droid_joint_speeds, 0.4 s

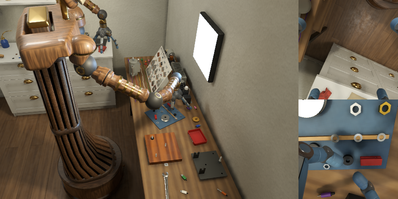R joints 34 64 -96 81 64 -81 -7, 725 -142 856, 0 0 -100, 55 84 0, 31, tips 0 -26 163, 146 0 158, 0 26 163, -144 0 160. L joints 107 124 -111 139 100 -52 83, 330 529 1127, 0 0 -100, -49 -87 0, 195, tips 0 110 179, 110 0 179, 0 -110 179, -110 0 179. Torso joints 447. Base. Camera 18 -1461 2166, 27 72 -64, 94 -33 2

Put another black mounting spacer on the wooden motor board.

[-0.02, -0.06, -0.02, -0.09, -0.04, 0.06, -0.05, 0.84, 0.000, 0.000, 0.000, 0.000, 0.000, 0.000, 0.000, 0.000, 0.000, 0.000, 0.000, 0.000, 0.00, 0.00, 0.00, 0.00, 0.00, 0.00, 0.00, 0.00, 0.000, 0.000, 0.000, 0.000, 0.000, 0.000, 0.000, 0.000, 0.000, 0.000, 0.000, 0.000, 0.000, 0.000, 0.000, 0.000]
